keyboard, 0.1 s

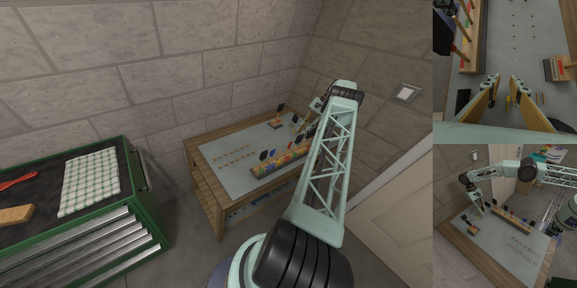R 637 777 940, -38 91 -14, -35 0 94, 30. Base. Camera 860, 0 70 72, 100 0 0

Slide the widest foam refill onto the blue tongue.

> d7 r12 s6 i1 q1 l2
